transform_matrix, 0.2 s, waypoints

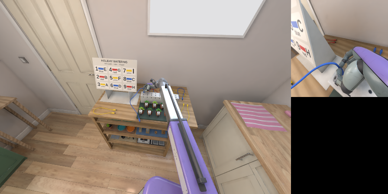R 768 465 1050, -47 57 -67, 85 51 -16, 0, tips 19 38 103, 20 56 102, 7 33 77, -8 29 70, -16 30 61. Base. Head 18 43. Camera 34 198 1686, 70 23 -68, 31 -95 0
matrix: -0.246 0.846 -0.473 0.768 0.641 0.508 0.575 0.465 0.727 -0.162 -0.668 1.050; gripper: 0.000; thumb: 0.019 0.038 0.103; index: 0.020 0.056 0.102; middle: 0.007 0.033 0.077; ring: -0.008 0.029 0.070; little: -0.016 0.030 0.061
base: 0.000 0.000 0.000
head: 0.320 0.744

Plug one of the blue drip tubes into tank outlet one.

matrix: -0.243 0.845 -0.477 0.767 0.644 0.508 0.572 0.463 0.725 -0.168 -0.668 1.038; thumb: 0.018 0.039 0.103; index: 0.019 0.054 0.102; middle: 0.007 0.033 0.076; ring: -0.008 0.029 0.067; little: -0.016 0.031 0.061
